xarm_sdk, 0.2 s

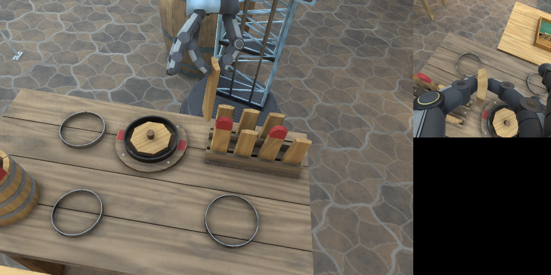R 688 80 1161, 62 35 -71, 56 -83 8, 9, tips 0 -17 175, 30 95 176, 0 15 177, -30 94 176. Base. Camera 1201 246 1630, -56 -18 -81, -39 92 7
arm.set_servo_cartesian([688.5, 79.6, 1161.3, 173.5, -44.7, 38.6])
arm.set_gripper_position(48)
arm.move_thumb(0.0, -16.9, 175.2)
arm.move_index(30.3, 94.8, 176.3)
arm.move_middle(0.0, 14.9, 177.4)
arm.move_ring(-30.3, 94.2, 176.2)
base.move(0.0, 0.0, 0.0)

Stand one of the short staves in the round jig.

arm.set_servo_cartesian([699.3, 61.2, 1159.2, 174.0, -45.1, 43.7])
arm.set_gripper_position(0)
arm.move_thumb(0.0, 2.0, 166.8)
arm.move_middle(0.0, -14.4, 162.9)
arm.move_ring(-30.3, 94.0, 176.2)
base.move(-0.2, 0.0, 0.0)
